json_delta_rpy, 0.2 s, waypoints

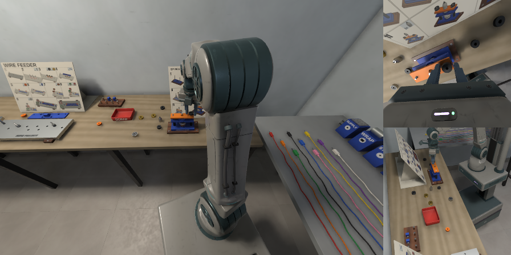R 486 -47 120, 0 0 -100, -59 -80 0, 34. Camera -1 123 556, 64 -23 -73, -33 -94 0

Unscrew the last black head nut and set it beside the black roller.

{"arm": {"position": {"x": -0.1, "y": 0.2, "z": 0.0}, "rotation": {"roll": 0.0, "pitch": 0.0, "yaw": -29.5}}}
